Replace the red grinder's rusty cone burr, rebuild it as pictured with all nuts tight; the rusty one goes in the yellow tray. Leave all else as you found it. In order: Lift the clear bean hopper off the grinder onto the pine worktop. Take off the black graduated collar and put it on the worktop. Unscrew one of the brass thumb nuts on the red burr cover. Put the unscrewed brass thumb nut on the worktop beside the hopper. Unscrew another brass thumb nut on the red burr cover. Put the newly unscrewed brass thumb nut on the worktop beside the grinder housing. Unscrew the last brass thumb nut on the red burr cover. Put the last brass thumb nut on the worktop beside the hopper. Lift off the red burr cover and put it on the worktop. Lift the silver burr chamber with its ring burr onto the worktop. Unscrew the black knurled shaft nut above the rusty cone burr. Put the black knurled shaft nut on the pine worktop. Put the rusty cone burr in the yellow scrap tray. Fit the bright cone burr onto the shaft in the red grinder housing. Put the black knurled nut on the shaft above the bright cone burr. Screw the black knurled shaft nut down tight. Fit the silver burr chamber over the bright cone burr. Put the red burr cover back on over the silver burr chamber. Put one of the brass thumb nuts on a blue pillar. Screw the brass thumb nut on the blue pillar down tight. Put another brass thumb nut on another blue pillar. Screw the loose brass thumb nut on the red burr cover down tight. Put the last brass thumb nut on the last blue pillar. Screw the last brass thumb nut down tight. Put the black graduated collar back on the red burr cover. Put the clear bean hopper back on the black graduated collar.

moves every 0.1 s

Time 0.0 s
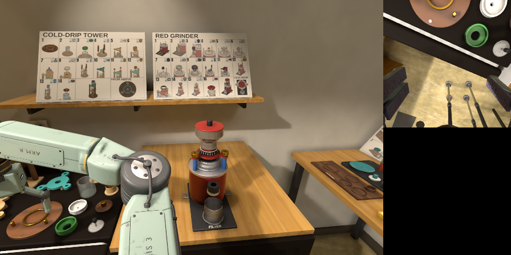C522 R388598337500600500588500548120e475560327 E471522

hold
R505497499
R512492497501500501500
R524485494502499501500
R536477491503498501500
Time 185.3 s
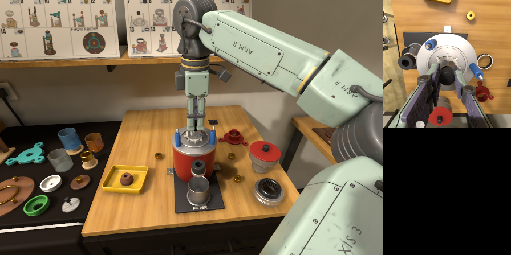C535 R501569357500600500499500600023e559536293 E499535

R500499499500536500500
R500499499500511500510
R500499499500480500507
R500499499500454500500
R500501500500443500500
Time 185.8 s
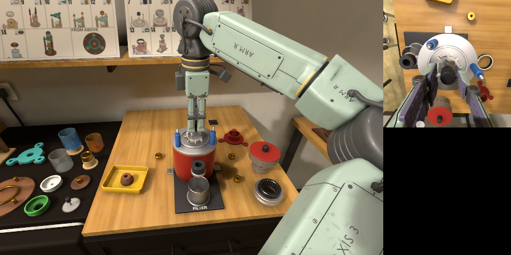C535 R501569356500600500478500597033e560538295 E499535

R500501500500441500500e502525516
R500500500500440500500e500514510
R500500500500440500500e499507506
R500500500500440499500e499499501
R500501500500441500500e499496498
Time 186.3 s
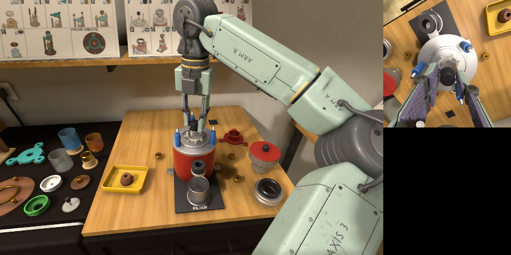C535 R501569357500600500403500525030e560544299 E499535

R500500500500440500500e500499500
R500499500500441500500e500499499
R499500500500440500500e500501501
R500500500500440500500e500500500
R500500500500441500500e500500500
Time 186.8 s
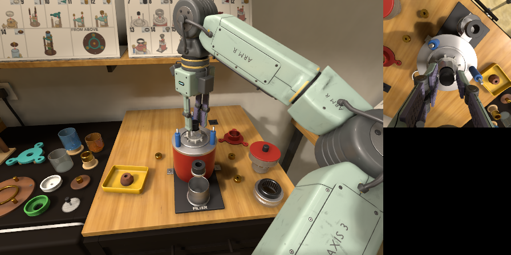C535 R501569356500600500433500426030e560544299 E499535

R501500500500441500500e500501500
R500500500500441500500e500500500
R500500500500440500500e500501501
R500500499500439500500e500499499
R500500500500439500500e500501500
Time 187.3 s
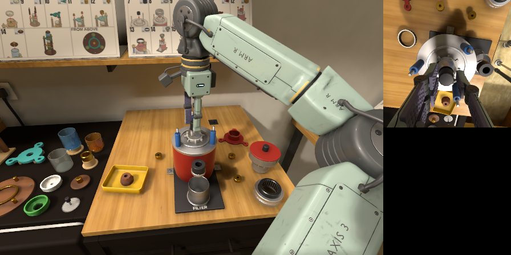C535 R501569356500600500535500406030e560544299 E499535

R500500500500441500500e500501501
R500500500500441500500e500499500
R500500500500440500500e500499500
R500500500500440500500e500498499
R500500500500440500500e500503502
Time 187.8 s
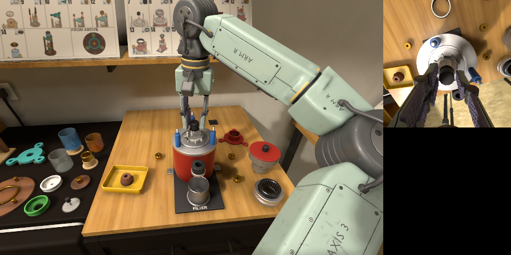C535 R501569356500600500599500487030e560544299 E499535

R500500500500444500484e500500500
R500500500500464500500
R500500500500484500500
hold
hold
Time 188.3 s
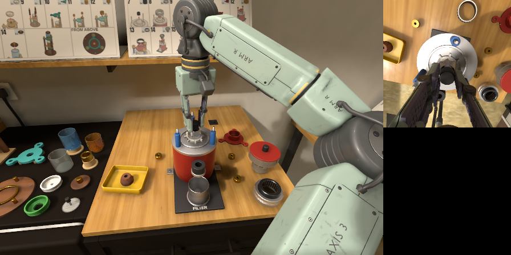C535 R501569356500600500595500532024e560545299 E499535

hold
hold
R500500500500524500500e499488492
R500500500500548500500
R500500500500559500500
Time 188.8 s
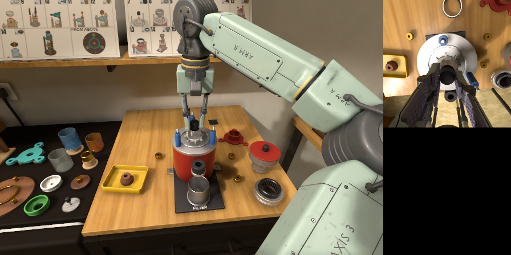C535 R501569356500600500599500488023e560541297 E499535

R501500501500560500500
R501500501500560500500e498488492
R501500500500560500500e500499500
R501500500500559500500e501503502
R501500500500560500500e500499500
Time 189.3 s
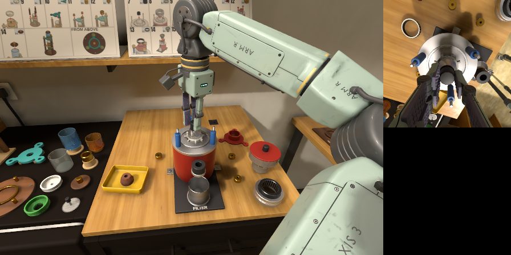C535 R500569356500600500536500407023e559536293 E499535

R502500500500561500500e500500499
R502500500500561500500e500499499
R502500499499560500500e500500499
R502501499499560499500e501502501
R502501499499560499500e500499499
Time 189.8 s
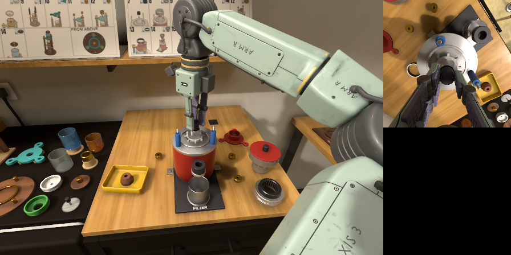C535 R500569357500600501433500425023e559536293 E499535

R502501498499560500500e500499499
R502501498499560500500e501502500
R502501498499559500500e501502501
R501501498499559500500e501501500
R501501498499559500500e501501500
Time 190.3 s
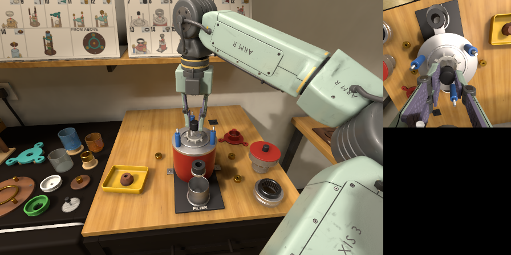C535 R501569357500600501403500525023e559535293 E499535

R501501497499559500500e500499499
R500501498499558500500e501501499
R500501498499560501500e502504501
R500501498500559501500e502503501
R500501498500559500500e501501500
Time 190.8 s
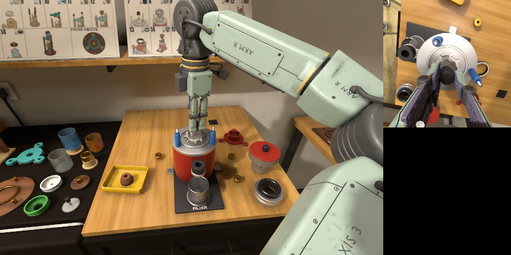C535 R501569357500600500477500597023e559536293 E499535

R499501498500556500500
R499501499500537500500
R499500499500512500510
R499500499500480500507
R499500499500454500500e505522514
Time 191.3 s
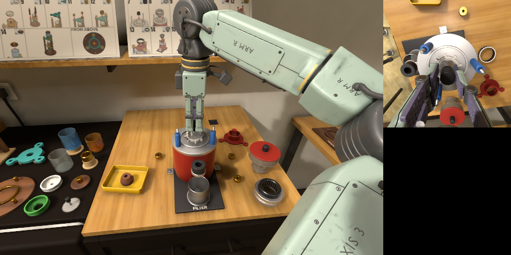C535 R501569356500600500498500600030e559534292 E499535

R500501500500443500500
R501501501500441500500
R500500500500441500500e501515511
R500500500500441499500e500507506
R499500500500440499500e499500501
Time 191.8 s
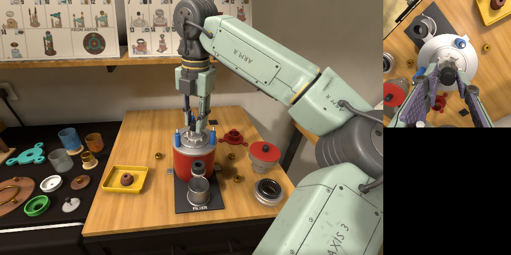C535 R501569356500600500417500555030e560544299 E499535

R500500500500440500500e500502501
R500500500500441500500e500500499
R500500500500440500500e500501500
R500500499500441500500e500500500
R500500500500440500500e500499500
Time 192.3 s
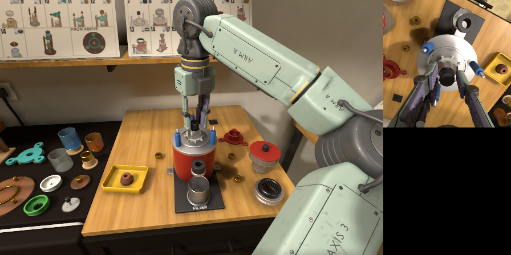C535 R501569356500600500419500442030e560544299 E499535

R500500500500440500500e500501501
R500500500500442500500e500499500
R500500500500440500500e500502501
R501500500500440500500e500500500
R500500500500440500500e500496497
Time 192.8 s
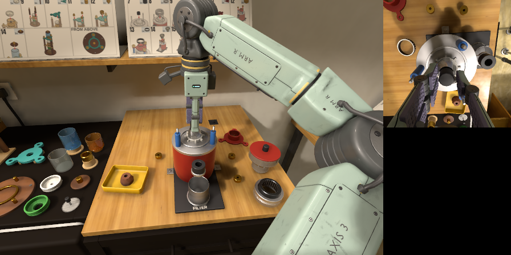C535 R501569356500600500514500401030e560545299 E499535

R500500500500441500500e500499500
R500500500500441500500e500499500
R500500500500440500500e500501501
R500500500500441500500e500500500
R500500500500440500500e499499500
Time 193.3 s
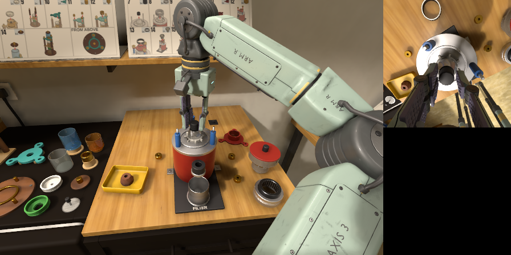C535 R501569356500600500594500466030e560544299 E499535

R500500500500441500500e500502501
R500500500500444500484
R500500500500464500500
R500501500500485500500
R500500500500496500500
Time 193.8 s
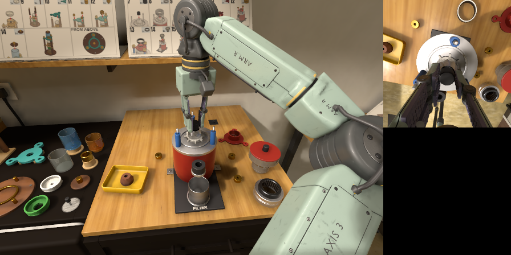C535 R501569356500600500595500531024e560548301 E499535

hold
hold
R500500500500524500500
R500500500500549500500e500480487
R500500500500560500500
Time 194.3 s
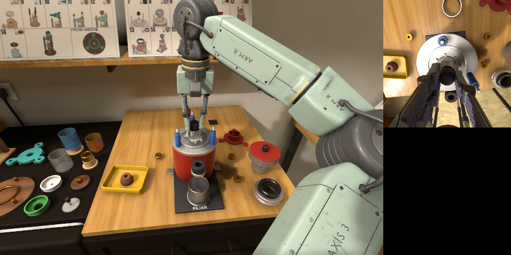C535 R501569357499600500599501488023e560544299 E499535

R500500500500559499500
R501500500500560499500
R501500500500560500500e498488491
R501500500500560500500e500499499
R501500500500559500500e499498499
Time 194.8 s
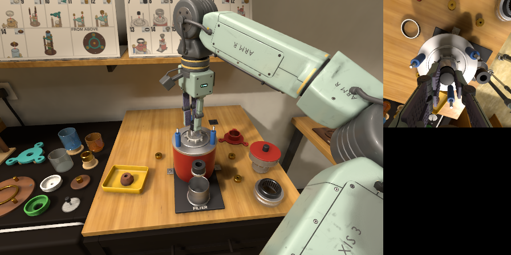C535 R501569356500600500535500406023e559536294 E499535

R501500500500560500500e500498499
R501500499500560500500e500501501
R501500499500560500500e501501500
R501500499500560500500e500501501
R501500499499560500500e500500500
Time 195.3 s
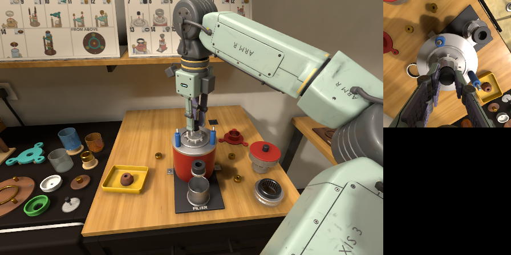C535 R501569357500600501434500425023e559536293 E499535

R501500499499559500500e499498499
R501500499499560500500e500501500
R501500499499559500500e501504502
R501500498499560500500e500499500
R501500498500561500500e500499500
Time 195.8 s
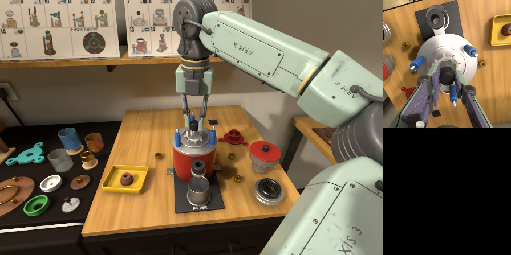C535 R501570357500600500403500524023e559536293 E499535

R501500498500559500500e501501500
R501500498499560500500e500501500
R501500498499560500500e500502502
R500500498499559500500e500500500
R500500498499559500500e500498499
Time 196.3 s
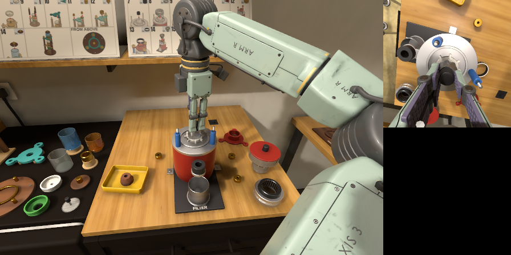C535 R501569357500600500477500597023e559536293 E499535

R500500498499556500500
R500500499499536500500
R500500499500512500510
R500500499500480500507e503512507
R500500499499455500500
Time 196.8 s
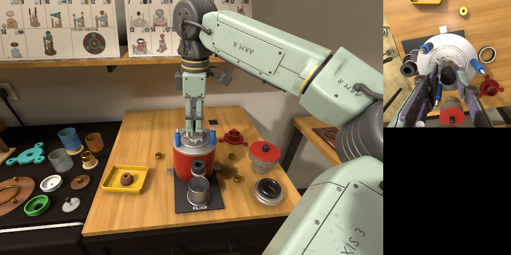C535 R501569356500600500499500600030e559534292 E499535

R500500500499443500500
R500500500500440500500
R500500500500441500500
R500500500500440500500e500511508
R500500501500439500500e500502502
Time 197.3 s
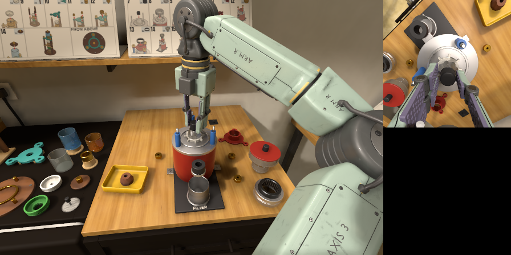C535 R501569356500600500416500555030e560544299 E499535

R500500500500441500500e500500501
R500500500500441500500e500499499
R500501500500440500500e500502501
R500500500500441500500e500499499
R500500500500440500500e500501501
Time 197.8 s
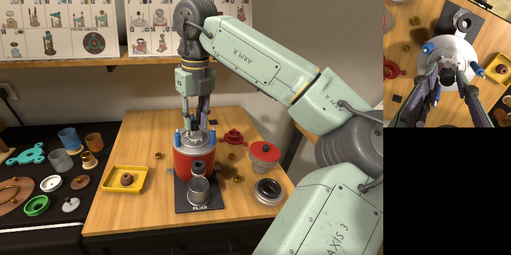C535 R501570356500600500413500452030e560544299 E499535

R500500500500440500500e500500500
R500500500500441500500e500496497
R500500500500441500500e500499499
R500499499500441500500e500500500
R500500500500441500500e500500500
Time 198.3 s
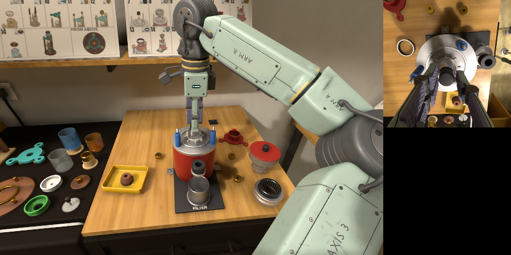C535 R501569356500600500513500401030e560544299 E499535

R500500500500441500500e500501501
R500500500500440500500e500499500
R500500500500441500500e500502501
R500500500500440500500e500500499
R500500500500440500500e500501501
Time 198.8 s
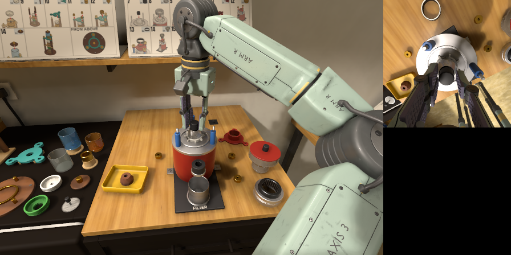C535 R501569356500600500590500456030e560544299 E499535

R500500500500441500500e500500500
R500500500500445500484
R500500500500462500500
R500500501500484500500
R500500500
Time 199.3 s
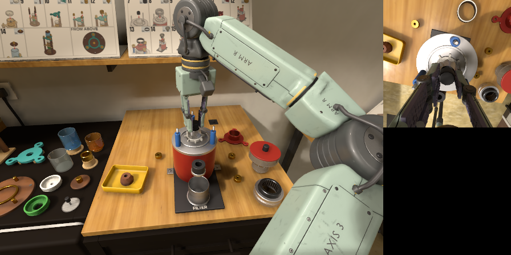C535 R501569356500600500595500532024e560547301 E499535

hold
hold
hold
hold
R500500500500524500500e500488493
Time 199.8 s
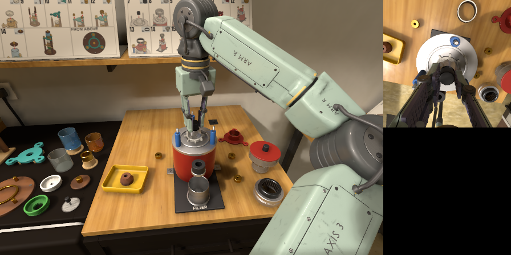C535 R501569356500600500596500528023e560547301 E499535

R500500500500547500500
R500500500500556500500
R500500500500557500500
R501500500500559500500
R501500500500558500500e498487491
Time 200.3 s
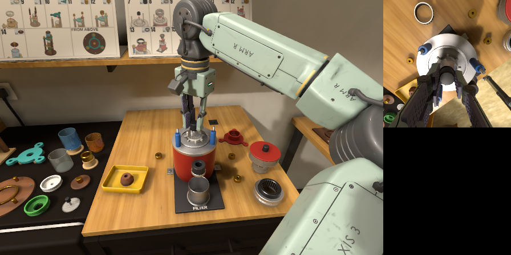C535 R501570356500600500580500440023e560537294 E499535

R501500500500559500500e500498498
R501500500500558500500e500498498
R501500500500558500500e500500499
R501500500500559500500e501502501
R502500499500558500500e500499499
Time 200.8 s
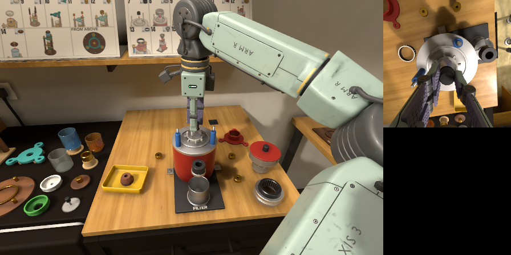C535 R500570357500600500477500403023e559536293 E499535

R502500499500558500500e501500500
R502500499499559500500e500501501
R501500499499557500500e500500500
R501500499499558499500e500502502
R501500498499557499500e500500500
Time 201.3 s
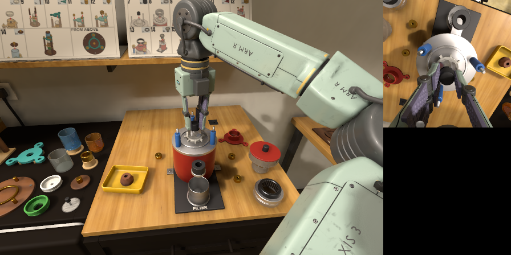C535 R501570357500600500404500473023e559536293 E499535

R501500498500559500500e500499499
R501500498500559500500e501503501
R501500498499558500500e500500500
R501500498499557500500e500499499
R501500498499557500500e501502501
